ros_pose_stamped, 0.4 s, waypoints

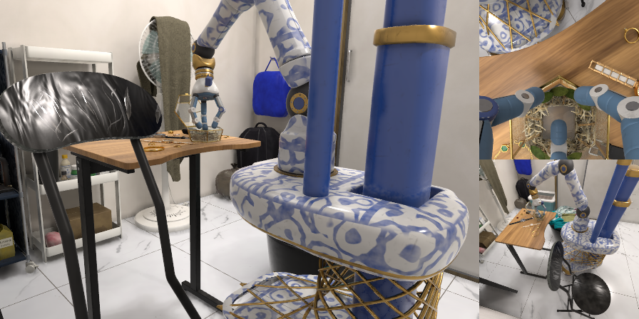R 436 -4 743, -26 18 -95, 88 45 -15, 36, tips 0 -26 146, 23 13 146, -23 13 147. Base. Camera -406 757 875, 66 -72 -21, -74 -68 2
pose: {position: {x: 0.4364, y: -0.0039, z: 0.7432}, orientation: {x: -0.524, y: -0.837, z: -0.009, w: 0.160}}
gripper: {position: 0.0359}
thumb: {thumb_x: 0.0000, thumb_y: -0.0256, thumb_z: 0.1462}
index: {index_x: 0.0227, index_y: 0.0127, index_z: 0.1462}
middle: {middle_x: -0.0228, middle_y: 0.0127, middle_z: 0.1467}
base: {forward: 0.0000, left: 0.0000, turn_left: 0.000}

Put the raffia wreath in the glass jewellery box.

pose: {position: {x: 0.4505, y: -0.0131, z: 0.7921}, orientation: {x: -0.531, y: -0.848, z: 0.000, w: 0.003}}
gripper: {position: 0.0504}
thumb: {thumb_x: 0.0000, thumb_y: -0.0326, thumb_z: 0.1471}
index: {index_x: 0.0282, index_y: 0.0162, index_z: 0.1472}
middle: {middle_x: -0.0283, middle_y: 0.0162, middle_z: 0.1467}
base: {forward: 0.0001, left: 0.0000, turn_left: 0.000}
